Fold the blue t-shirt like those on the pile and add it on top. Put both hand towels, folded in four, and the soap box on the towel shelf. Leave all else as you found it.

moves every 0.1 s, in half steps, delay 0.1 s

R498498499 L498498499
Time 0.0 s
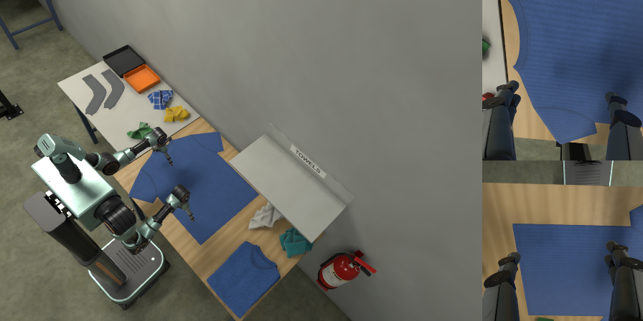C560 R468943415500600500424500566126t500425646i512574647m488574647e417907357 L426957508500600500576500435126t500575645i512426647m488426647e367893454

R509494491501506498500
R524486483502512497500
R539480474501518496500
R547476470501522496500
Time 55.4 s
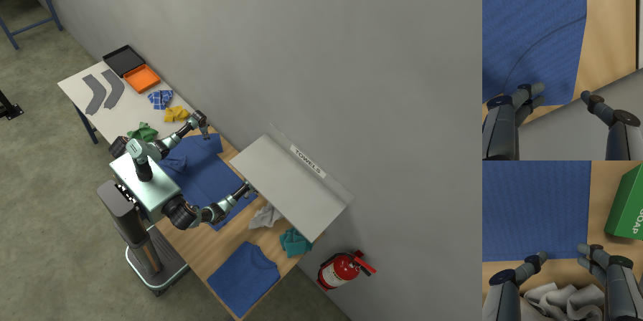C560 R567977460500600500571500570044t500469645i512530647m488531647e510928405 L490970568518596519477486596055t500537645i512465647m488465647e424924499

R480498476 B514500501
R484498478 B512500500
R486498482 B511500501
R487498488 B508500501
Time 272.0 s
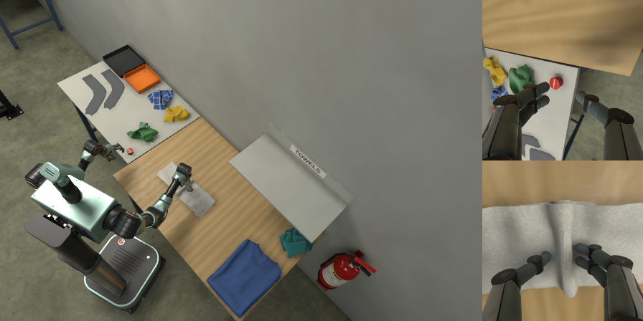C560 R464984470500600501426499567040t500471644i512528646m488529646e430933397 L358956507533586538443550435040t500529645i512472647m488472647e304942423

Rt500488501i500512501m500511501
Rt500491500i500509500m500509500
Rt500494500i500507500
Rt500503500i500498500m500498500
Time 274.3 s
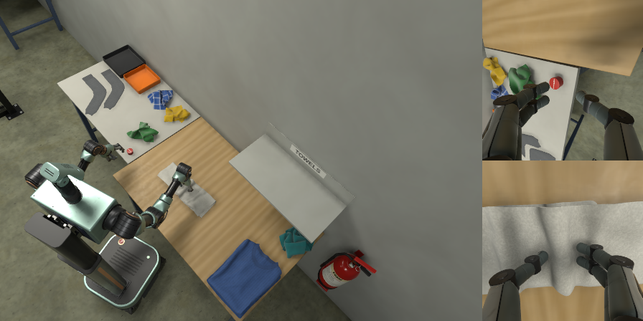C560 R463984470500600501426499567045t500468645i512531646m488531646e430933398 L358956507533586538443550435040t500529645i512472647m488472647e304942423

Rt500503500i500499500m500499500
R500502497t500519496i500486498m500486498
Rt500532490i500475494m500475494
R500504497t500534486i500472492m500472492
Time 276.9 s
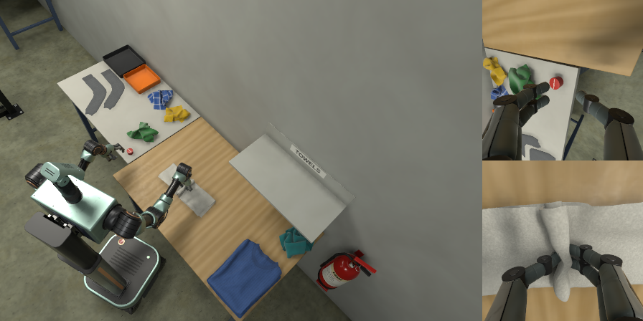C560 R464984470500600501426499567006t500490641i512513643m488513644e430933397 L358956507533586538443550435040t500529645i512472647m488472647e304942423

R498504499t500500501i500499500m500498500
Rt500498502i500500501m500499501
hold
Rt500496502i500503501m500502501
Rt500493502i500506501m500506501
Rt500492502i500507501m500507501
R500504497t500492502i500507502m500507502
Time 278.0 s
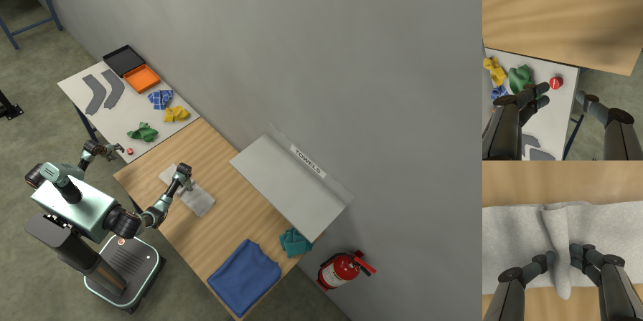C560 R464984470500600501426499567020t500481645i512518646m488518646e430932398 L358956507533586538443550435040t500529645i512472647m488472647e304942423

Rt500518492i500486495m500486495
R500502497t500518491i500485494m500485494
Rt500514494i500489497m500488496
Rt500520490i500485494m500484494
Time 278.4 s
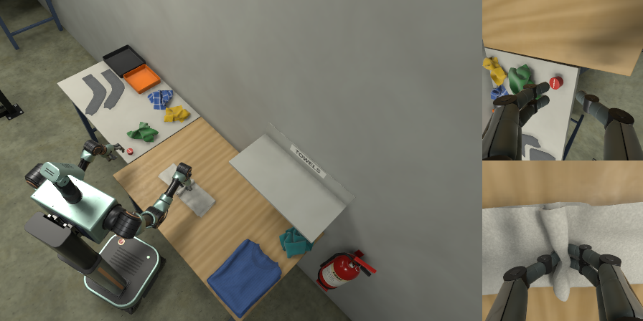C560 R464984470500600501426499567006t500489643i512512644m488512644e430933398 L358956507533586538443550435040t500529645i512472647m488472647e304942423

R500504497t500522488i500483493m500482493
Rt500521489
R500502497t500519490i500485494m500484494
Rt500524485i500480491m500479490
R500504497t500526484i500479490
Rm500478489
hold
Rm500478490
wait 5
R500494497
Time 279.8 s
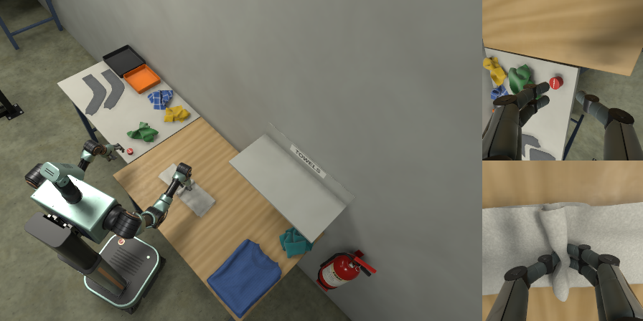C560 R463984470500600501426499567004t500490643i512511644m488512645e430933398 L358956507533586538443550435040t500529645i512472647m488472647e304942423

R500488497
R500482497
R500478497
R498472499
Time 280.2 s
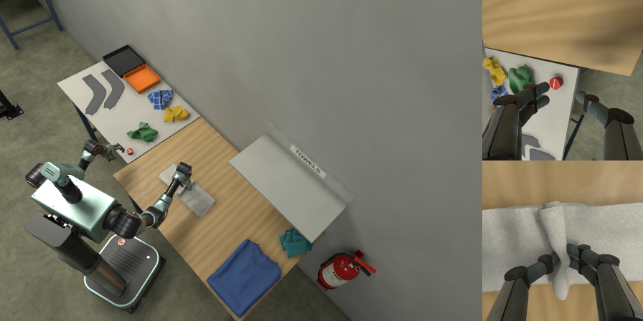C560 R464982470500600501426499567004t500490643i512511644m488511645e430933398 L358956507533586538443550435040t500529645i512472647m488472647e304942423

R498468499
R500466500
R501468498
R500472497
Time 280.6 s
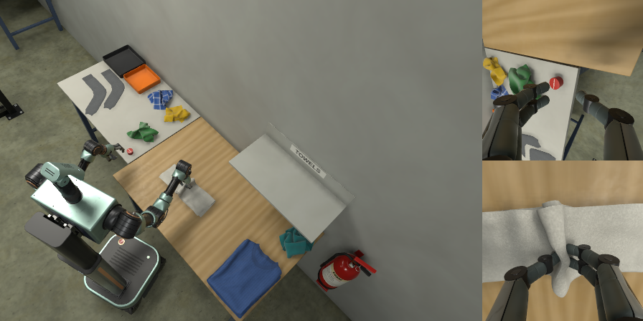C560 R464976470500600501426499567004t500490643i512511644m488511645e430932398 L358956507533586538443550435040t500529645i512472647m488472647e304942423

R500474497
R498478499
R500480500
hold
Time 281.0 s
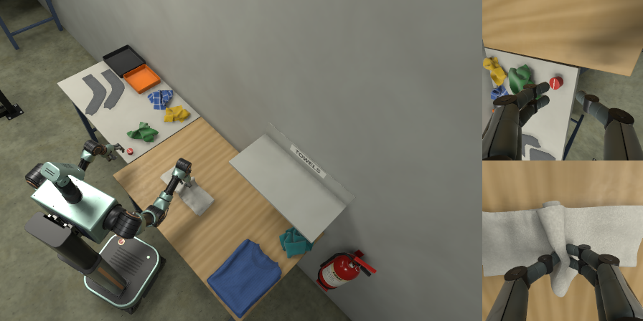C560 R463971470500600501426499567004t500490643i512511644m488511645e430932399 L358956507533586538443550435040t500529645i512472647m488472647e304942423

R500494497
R500498497
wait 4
R501498498
hold
hold
hold
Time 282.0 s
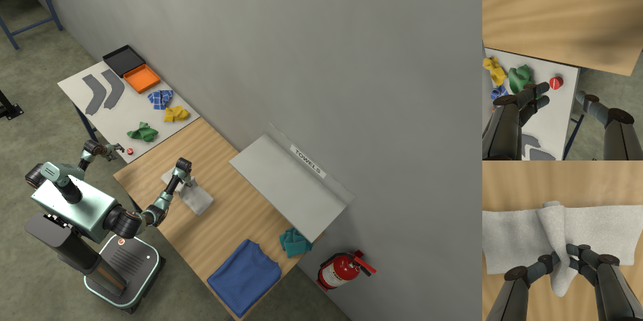C560 R464970470500600501426499567004t500490643i512511644m488511645e431931400 L358956507533586538443550435040t500529645i512472647m488472647e304942423

R498498499
R498496499 L500496497
R498488499e502488501 L500486497e502488501
R500474497e502474501 L498474499e502476501
R500462497e502462501 L498464499e502464501
R500454497e502456501 L500454497e502458504
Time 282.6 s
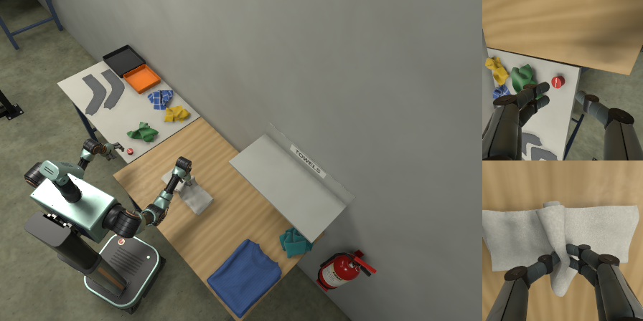C560 R464967470500600501426499567004t500490643i512511644m488511645e431929400 L358953507533586538443550435040t500529645i512472647m488472647e304939423

R498444499e502452504 L500444497e503456507
R498444499e502454504 L500444497e503456507
R500452497e502456504 L498452499e502458504
R500456497e502456501 L500456500e502458504
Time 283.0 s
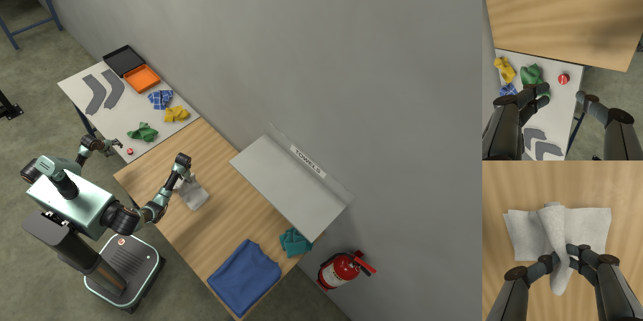C560 R464956470500600501426499567004t500490643i512511644m488511645e431920400 L358942507533586538443550435040t500529645i512472647m488472647e304930423

R500460497e502456501 L500460500e502458501
R500460497e502456501 L500460497e500458500
R500456497e502456501 L500456497e500456500
R498454499e502454501 L500454497e502456501
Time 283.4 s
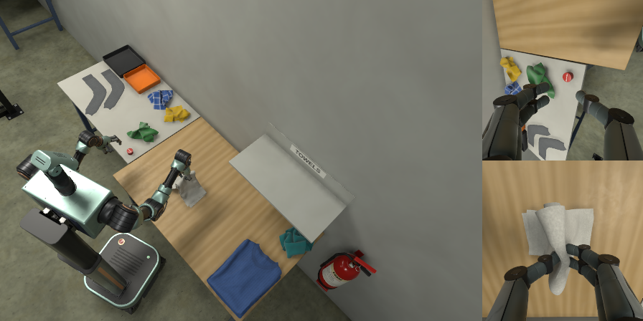C560 R464947470500600501426499567004t500490643i512511644m488511645e431911400 L358933507533587538443550435040t500529645i512472647m488472647e304921424

R498452499e502454504 L500452497e502456504
R498454499e500454503 L500454497e502456501
R500454497e502456501 L498456499e502456501
R500456497e502456501 L498458499e502458501
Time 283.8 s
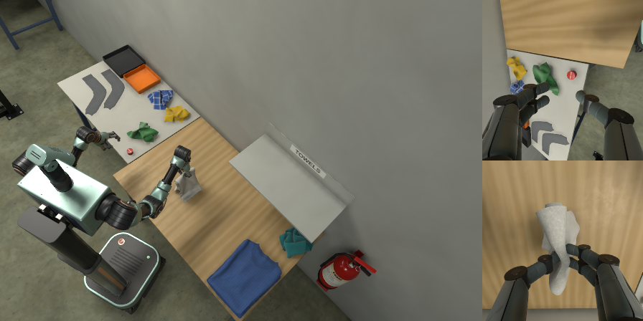C560 R464938470500600501426499567004t500490643i512511644m488511645e431901400 L358924507533586538443550435040t500529645i512472647m488472647e304912424

R500456497e502456501 L498456499e502458501
R500458497e502456501 L500456497e502458501
R500462497e502456501 L500460497e501456498
R500472497e500462500 L500472497e499462494
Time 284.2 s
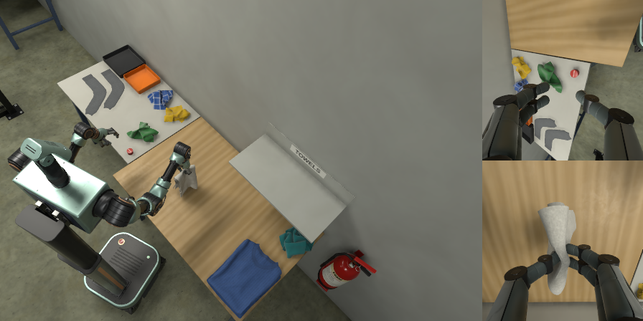C560 R464929470500600501426499567004t500490643i512511644m488511645e431892400 L358915507533586538443550435040t500529645i512472647m488472647e304903424

R498484499e502476501 L500484497e500478497
hold
hold
hold
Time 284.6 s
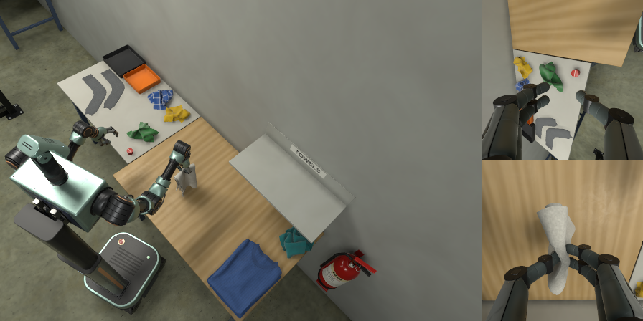C560 R464927470499600501426499567004t500490643i512511644m488511645e431887400 L358913507533587538443550435040t500529645i512472647m488472647e304898422

hold
hold
R500496497
R500496497
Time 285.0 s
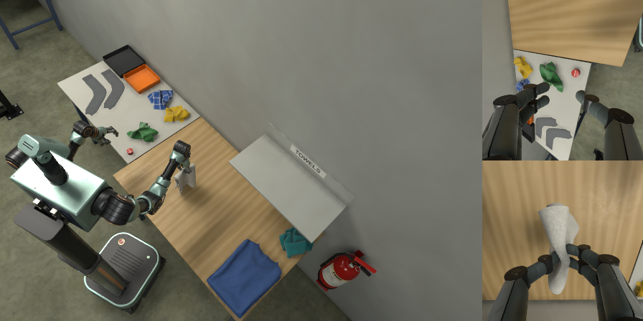C560 R464926470499600501426499567004t500490643i512511644m488511645e431887400 L358913507533586538443550435040t500529645i512472647m488472647e304898423

hold
hold
hold
hold
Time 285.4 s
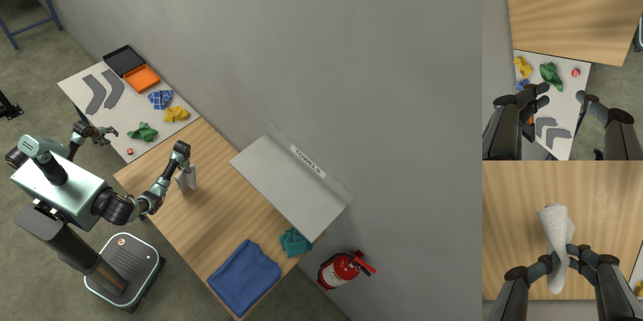C560 R464926470500600501426499567004t500490643i512511644m488511645e431887400 L358913507533586538443550435040t500529645i512472647m488472647e304898423

hold
hold
hold
hold
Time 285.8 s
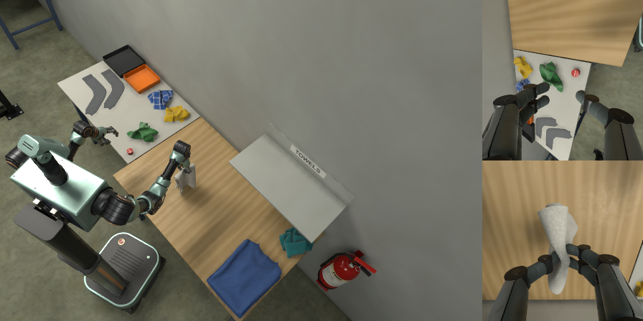C560 R464926470500600501426499567004t500490643i512511644m488511645e431887400 L358913507533586538443550435040t500529645i512472647m488472647e304898423

hold
hold
hold
hold
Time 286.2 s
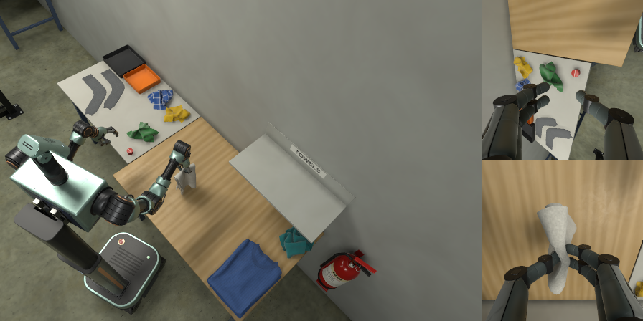C560 R464926470500600501426499567004t500490643i512511644m488511645e431887400 L358913507533586538443550435040t500529645i512472647m488472647e304898423

hold
hold
hold
hold
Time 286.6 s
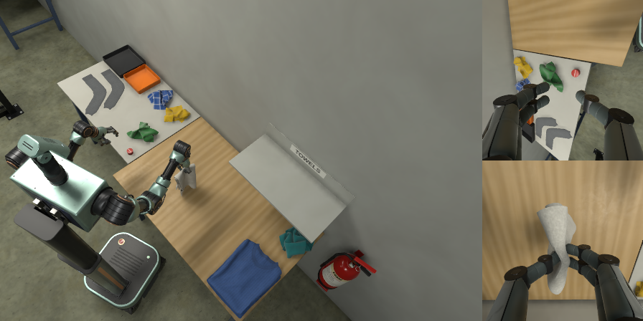C560 R464926470500600501426499567004t500490643i512511644m488511645e431887400 L358913507533586538443550435040t500529645i512472647m488472647e304898423

hold
hold
R497482508505498506500 L495500496
R496466516509496514500 L492502494
